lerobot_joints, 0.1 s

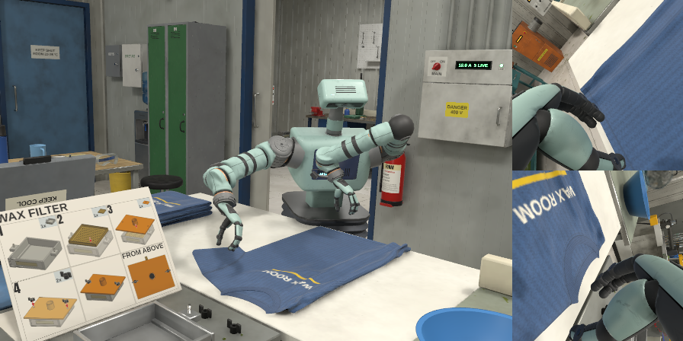R joints 55 67 -23 67 91 -67 -23, 668 -489 904, 25 -34 -91, 82 58 1, 45, tips 13 12 105, 18 69 106, 3 70 105. L joints 127 17 -93 119 -129 120 -56, 339 -29 907, 0 0 -100, -77 -64 -1, 43, tips 13 -13 105, 18 -67 105, 4 -70 105. Torso joints 174. Base. Camera 2020 -615 1386, -97 15 -19, 15 99 3
{"right_j1.pos": 55.5, "right_j2.pos": 67.4, "right_j3.pos": -22.9, "right_j4.pos": 66.7, "right_j5.pos": 91.3, "right_j6.pos": -67.0, "right_j7.pos": -23.2, "right_grip.pos": 56, "right_thumb_x.pos": 12.8, "right_thumb_y.pos": 11.8, "right_thumb_z.pos": 104.6, "right_index_x.pos": 17.9, "right_index_y.pos": 68.7, "right_index_z.pos": 105.5, "right_middle_x.pos": 3.4, "right_middle_y.pos": 70.2, "right_middle_z.pos": 105.3, "left_j1.pos": 127.3, "left_j2.pos": 17.1, "left_j3.pos": -92.7, "left_j4.pos": 118.8, "left_j5.pos": -129.4, "left_j6.pos": 120.2, "left_j7.pos": -56.3, "left_grip.pos": 53, "left_thumb_x.pos": 12.7, "left_thumb_y.pos": -12.7, "left_thumb_z.pos": 104.7, "left_index_x.pos": 17.5, "left_index_y.pos": -67.2, "left_index_z.pos": 105.3, "left_middle_x.pos": 3.7, "left_middle_y.pos": -69.5, "left_middle_z.pos": 105.3, "t1.pos": 173.7, "forward.pos": 0.0, "left.pos": 0.0, "turn_left.pos": 0.0}

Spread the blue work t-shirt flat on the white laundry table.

{"right_j1.pos": 54.5, "right_j2.pos": 66.2, "right_j3.pos": -22.8, "right_j4.pos": 65.5, "right_j5.pos": 90.0, "right_j6.pos": -64.5, "right_j7.pos": -25.2, "right_grip.pos": 47, "right_thumb_x.pos": 13.3, "right_thumb_y.pos": 18.7, "right_thumb_z.pos": 103.6, "right_index_x.pos": 17.9, "right_index_y.pos": 63.7, "right_index_z.pos": 105.0, "right_middle_x.pos": 3.4, "right_middle_y.pos": 67.0, "right_middle_z.pos": 104.8, "left_j1.pos": 126.2, "left_j2.pos": 14.4, "left_j3.pos": -93.2, "left_j4.pos": 118.4, "left_j5.pos": -130.1, "left_j6.pos": 120.1, "left_j7.pos": -53.8, "left_grip.pos": 47, "left_thumb_x.pos": 12.7, "left_thumb_y.pos": -17.9, "left_thumb_z.pos": 103.7, "left_index_x.pos": 17.5, "left_index_y.pos": -63.0, "left_index_z.pos": 104.8, "left_middle_x.pos": 3.7, "left_middle_y.pos": -67.1, "left_middle_z.pos": 104.8, "t1.pos": 173.7, "forward.pos": 0.0, "left.pos": -0.2, "turn_left.pos": 0.0}
